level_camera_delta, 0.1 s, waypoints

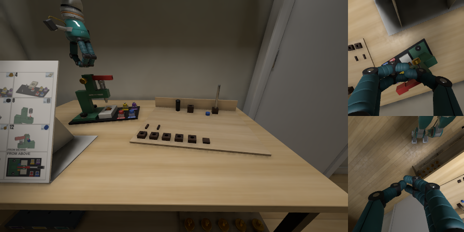R 352 -68 -76, 0 100 0, -80 -1 60, 0, tips 0 -7 145, 12 3 146, -12 3 146. L -348 30 486, -4 100 -8, -91 -1 41, 0, tips 0 5 128, 12 -2 129, -12 -2 129. Base. Head 37 26. Camera 268, 0 44 90, 100 0 0

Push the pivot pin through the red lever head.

R500500500500500499501t500501500i500499499m500499499 L500502494505465500501t500501501i500500501m500499501 B501500500 E498498
